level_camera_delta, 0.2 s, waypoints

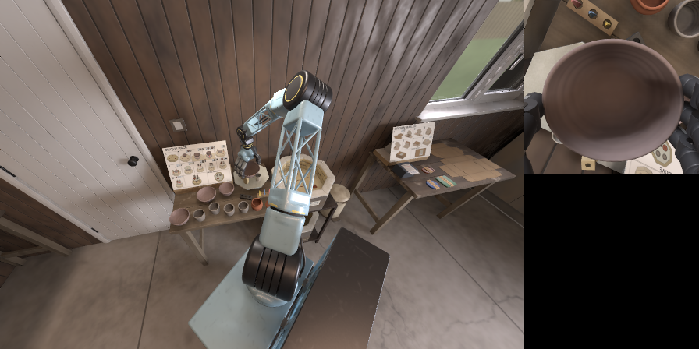R -85 795 827, 0 100 1, -74 0 -68, 137, tips 0 -81 177, 30 74 179, 0 79 178, -30 74 179. Base. Head -52 46. Camera 1032, 0 72 69, 100 0 0

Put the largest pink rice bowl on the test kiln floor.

R557509514500501499485t500506501i500499500m500492502r500499500 B500500500
